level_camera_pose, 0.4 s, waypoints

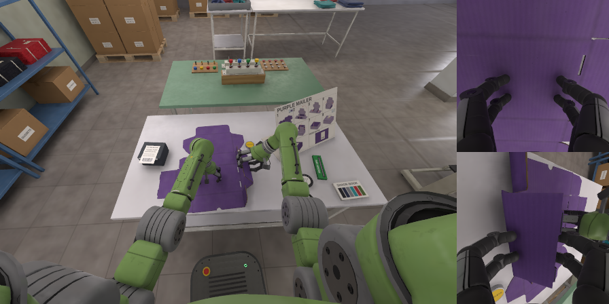R 76 668 420, -57 82 -7, -81 -57 -10, 47, tips 18 -31 132, 18 32 130, -18 32 131, -18 -30 131. L -103 757 401, 0 100 2, -99 1 -12, 75, tips 19 46 147, 18 -46 146, -18 -46 146, -18 46 146. Base. Head -7 53. Camera 774, 0 80 60, 100 0 0
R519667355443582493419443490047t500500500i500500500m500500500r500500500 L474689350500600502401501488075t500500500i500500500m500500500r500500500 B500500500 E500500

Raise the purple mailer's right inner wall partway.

R512661355458591495410458489048i500500499m500500499r500499500 L474693349500600501401500487061i500506501r500489501
